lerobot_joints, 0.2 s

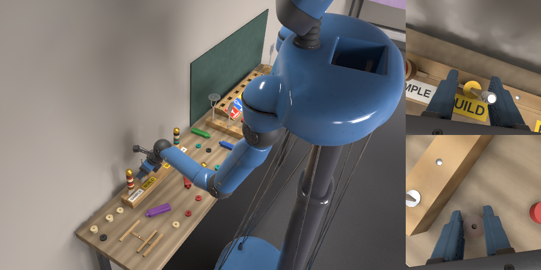R joints 74 9 73 28 -92 71, 282 -543 19, 42 27 -87, 55 -84 0, 28. L joints -22 15 78 -11 -65 -158, 608 47 89, 50 -1 -87, -3 -100 0, 41. Torso joints 782. Base. Camera -54 1046 1296, 27 -72 -64, -93 -38 3
{"right_j1.pos": 74.4, "right_j2.pos": 9.2, "right_j3.pos": 72.9, "right_j4.pos": 28.3, "right_j5.pos": -91.7, "right_j6.pos": 70.8, "right_grip.pos": 29, "left_j1.pos": -21.7, "left_j2.pos": 14.8, "left_j3.pos": 77.8, "left_j4.pos": -11.0, "left_j5.pos": -64.5, "left_j6.pos": -157.6, "left_grip.pos": 44, "t1.pos": 781.8, "forward.pos": 0.0, "left.pos": 0.0, "turn_left.pos": 0.0}

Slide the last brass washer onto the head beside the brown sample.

{"right_j1.pos": 74.5, "right_j2.pos": 9.1, "right_j3.pos": 73.3, "right_j4.pos": 28.3, "right_j5.pos": -92.1, "right_j6.pos": 70.8, "right_grip.pos": 1, "left_j1.pos": -21.8, "left_j2.pos": 14.6, "left_j3.pos": 78.3, "left_j4.pos": -11.1, "left_j5.pos": -64.8, "left_j6.pos": -157.5, "left_grip.pos": 44, "t1.pos": 781.8, "forward.pos": 0.1, "left.pos": 0.1, "turn_left.pos": 0.0}
